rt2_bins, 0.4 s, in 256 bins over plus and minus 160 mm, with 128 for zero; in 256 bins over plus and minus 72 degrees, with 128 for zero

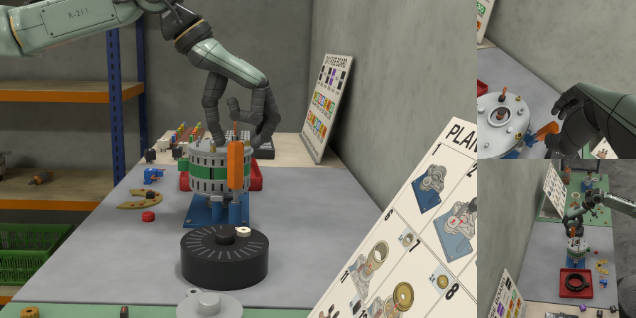R 585 -287 172, 0 0 -100, 88 -48 0, 40, tips 20 26 148, 31 85 150, 8 86 149, -13 49 79. Base. Camera 238 -950 323, 45 86 -25, 89 -46 2

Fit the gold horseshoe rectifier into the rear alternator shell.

0 119 137 153 128 128 128 165 128 128 128 128 128 128 128 128 128 128 128 128 128 128 128
